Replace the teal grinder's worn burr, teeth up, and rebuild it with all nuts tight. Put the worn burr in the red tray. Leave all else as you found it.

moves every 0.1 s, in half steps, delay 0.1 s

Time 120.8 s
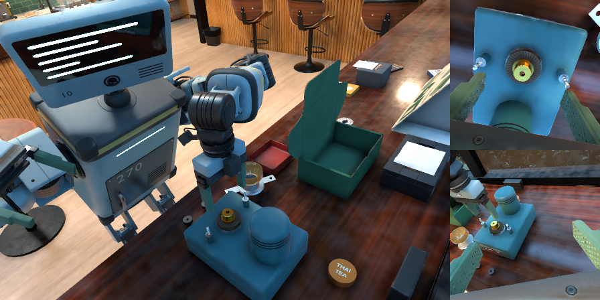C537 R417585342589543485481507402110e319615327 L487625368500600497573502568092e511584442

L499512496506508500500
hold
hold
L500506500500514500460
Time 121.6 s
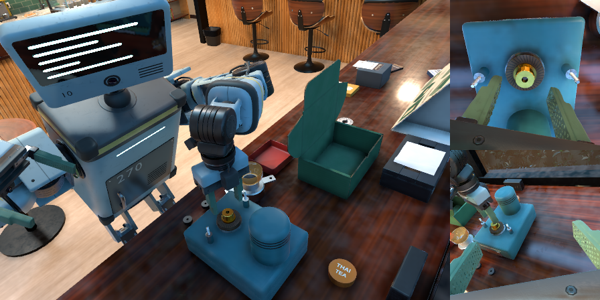C537 R418585342589543486481507402110e320615327 L487629368500600500588500547052e511588440

L500520500498530499500
L500526500498526499500
L498530499501520498500
L500528500501512498500
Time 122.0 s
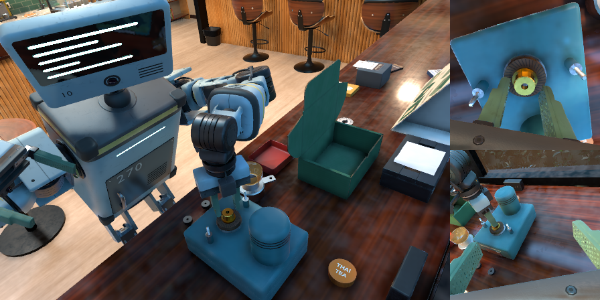C537 R418585343589543486481507402110e320615327 L487634368500600500596500529036e512591440

L500522500500504500500e502502501
L500512500e501498502
hold
hold
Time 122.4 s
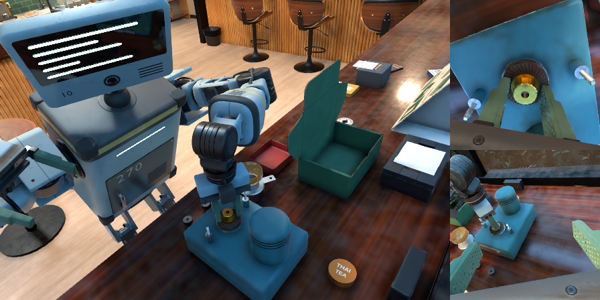C537 R418585342589543485481507402110e320616327 L486637368500600500596500527036e513591440

hold
L500500500500500500479
hold
hold
hold
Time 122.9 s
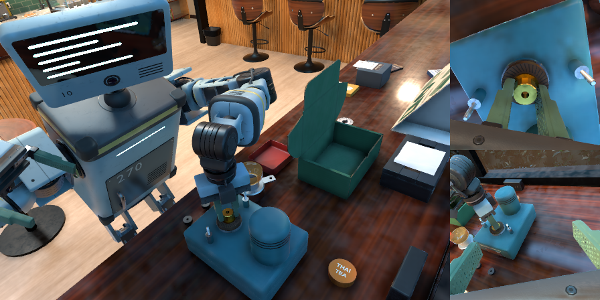C537 R418585342589543486481507402110e320616327 L486637368500600500596500527026e513592440

L500500500500476500500
L500500500500432500500
L500500500500400500500
L500500500499390502500
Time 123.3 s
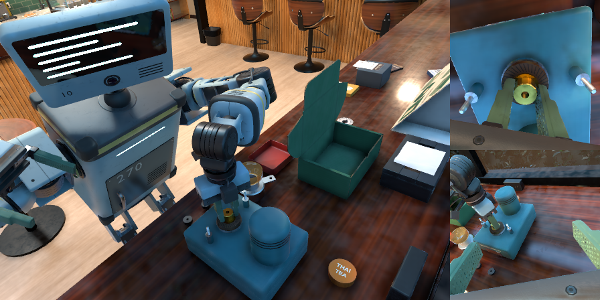C537 R418585342589543486481507402110e320616327 L487637368500600500582500558025e513590440

L500500500499390502500e494478505
L500500500499390502500
L500500500499390502500
L498500499499390502500
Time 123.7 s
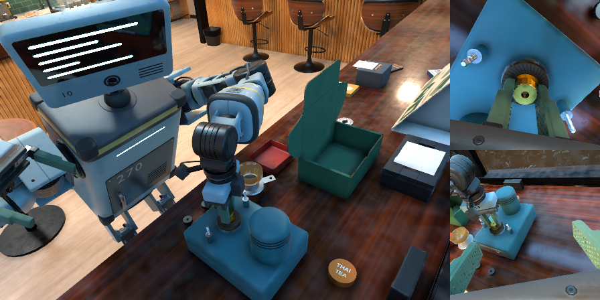C537 R418585343589543486481507402110e319615327 L487637368500600500513500599025e511586441

L498500499499390502500
L498500499499390502500
L499498498499390502500e492478506
L499498498499390502500
